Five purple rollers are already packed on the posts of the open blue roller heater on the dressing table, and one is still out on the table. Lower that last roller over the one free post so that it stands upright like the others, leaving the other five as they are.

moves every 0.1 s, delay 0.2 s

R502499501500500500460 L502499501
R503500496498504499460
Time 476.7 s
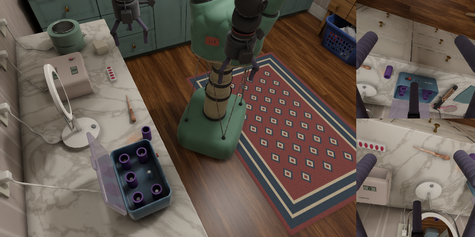C553 R457631437500600500594500465102e476519508 L543635394500600500594500465102e599523444

R504502489496511497460
R506505479493517495500
R508509471492521495465 L501500501
R510511462491522494500
R511514457491522494500
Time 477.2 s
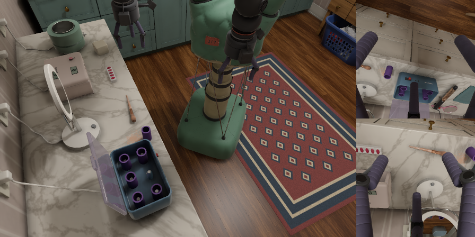C553 R458633432504600495589495454068e476520507 L544635394500600500594500465102e599523444

R512516454491522494500
R512519453490522494500
R512520453490522494500
R512521453490522495500
R512523454491522495500
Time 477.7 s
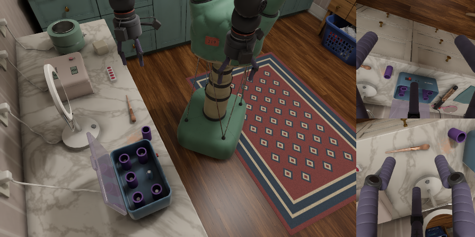C553 R462639414508598482569481431060e474526498 L543635394500600500594500465102e599523444

R512524455491522494500
R511525455490522494500
R510527456490522494500
R510528457490522495500
R510529459490522495500
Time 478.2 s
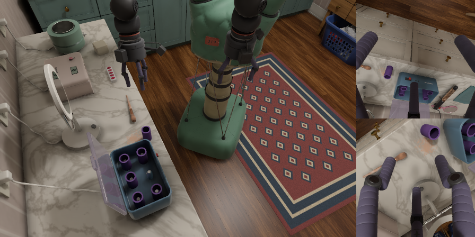C553 R466649396508594467543467416060e474535486 L543635394500600500594500465102e599523444

R510531460490522494500
R509533462490522494500
R508534467490522494500
R507533473491522494500
R506528480491522494500
